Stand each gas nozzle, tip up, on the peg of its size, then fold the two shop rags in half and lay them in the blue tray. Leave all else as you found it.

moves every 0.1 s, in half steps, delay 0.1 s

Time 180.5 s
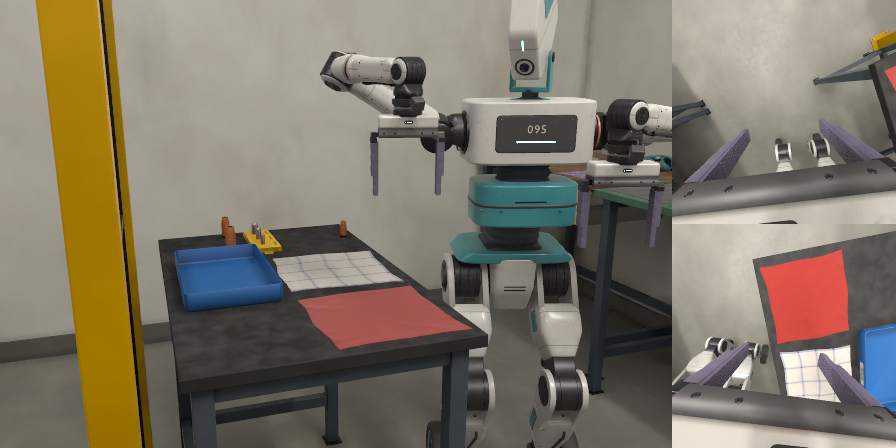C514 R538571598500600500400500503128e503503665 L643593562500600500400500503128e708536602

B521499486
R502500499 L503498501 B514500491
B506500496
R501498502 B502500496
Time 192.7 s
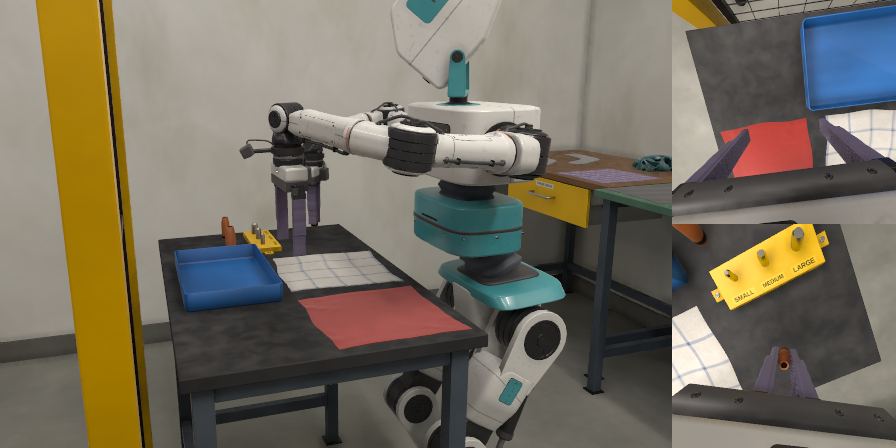C514 R480615715501600500528500596020e544541759 L475593572500600500468500595128e531536523

R401486455
R401486455
R403486454e406512451
R408490459e416504448
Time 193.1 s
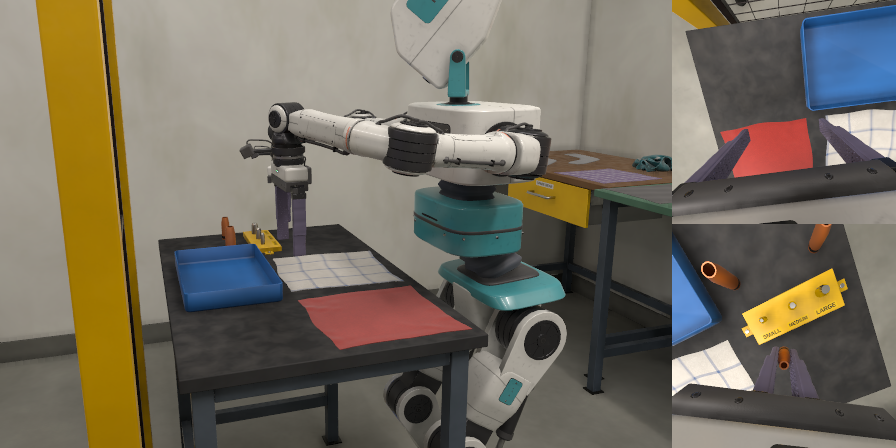C514 R458612705501600500529500596020e521546751 L475593572500600500468500595128e531536523

R426500468501500502500
R449510478
R474510489
R491506497
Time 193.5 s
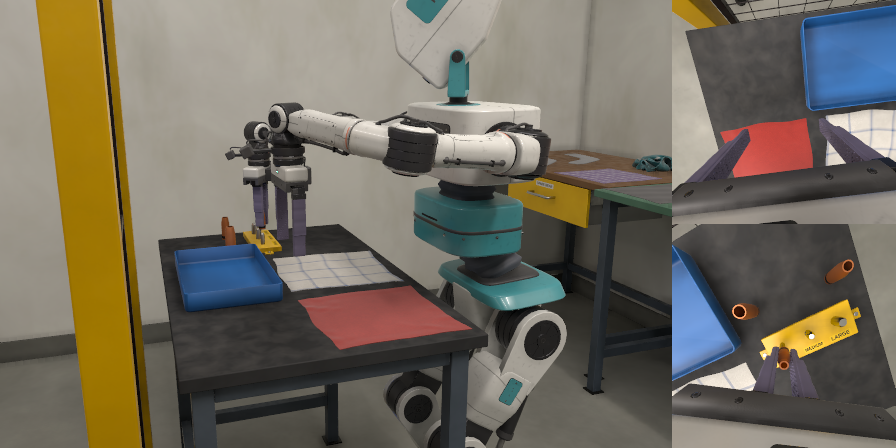C514 R444613698501600500529500596020e506547741 L475593572500600500468500595128e531536523

hold
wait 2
R502500499
R504504499
R504510499
